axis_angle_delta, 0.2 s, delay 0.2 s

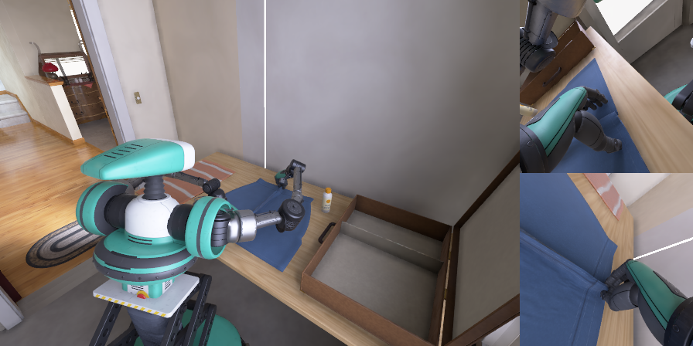R 709 -331 17, 22 -9 -97, 47 88 2, 0, tips 14 44 122, 17 59 126, 3 53 124, -13 51 122, -28 52 109. L 304 -176 18, -2 -1 -100, 38 93 -2, 79, tips 15 0 124, 21 -94 126, 4 -95 125, -13 -94 122, -28 -96 107. Base. Camera -436 -517 785, 83 23 -50, 26 -97 -1

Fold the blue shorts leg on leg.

right position: 0.1 -0.1 -0.5; rotation: -0.60 0.77 -0.21 0.3; thumb: 0.5 2.7 -1.5; index: 0.3 -2.2 -0.9; middle: 0.1 -0.7 -0.4; ring: 0.0 0.0 0.0; little: 0.0 0.0 0.0
left position: 0.0 0.0 -0.6; gripper: 5.6; thumb: 0.0 -1.0 0.0; index: 0.0 0.5 0.0; middle: 0.0 0.4 0.0; ring: 0.0 0.7 0.0; little: 0.0 0.7 0.3
base: 0.0 0.0 0.0
